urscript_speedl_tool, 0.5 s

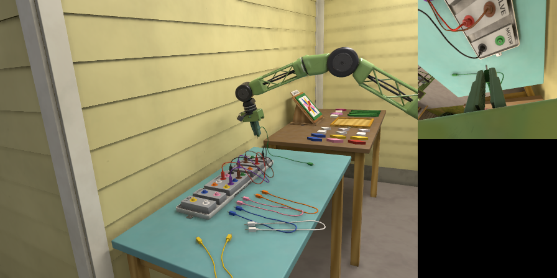R 224 419 1556, 22 98 1, -72 16 67, 11. Base. Camera 1400, -2 26 97, 100 8 0

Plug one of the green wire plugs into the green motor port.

speedl(in_tool([0.054, 0.072, 0.104, -0.22, -0.87, 0.26]), a=5)
rq_move(255)
set_base([0.000, 0.000, 0.000])
